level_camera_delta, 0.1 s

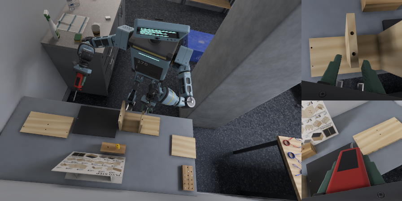R -390 936 623, -26 65 -71, -94 0 35, 42. L 113 1027 475, -17 91 -38, -92 0 39, 40. Base. Camera 2058, 13 87 48, 99 -15 0

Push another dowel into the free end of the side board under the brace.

R501499500500500500490 L501500500500500500500 B501534461
